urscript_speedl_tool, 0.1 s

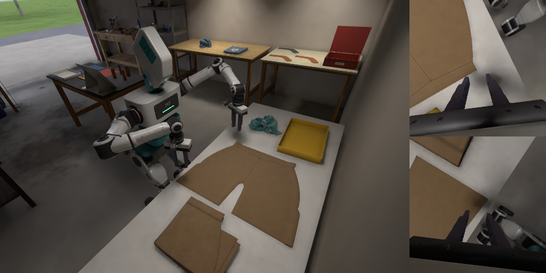R -165 765 760, 0 100 0, -98 0 22, 45. L 166 740 1052, 0 100 1, -54 -1 84, 45. Base. Camera 872, -3 61 79, 100 5 0

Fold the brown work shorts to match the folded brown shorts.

speedl(in_tool([0.041, 0.021, 0.059, -0.01, 0.00, 0.62]), a=5) # right
rq_move(165) # right
speedl(in_tool([0.022, -0.026, 0.093, 0.02, -0.01, -0.62]), a=5) # left
rq_move(166) # left
set_base([0.000, 0.000, 0.00])
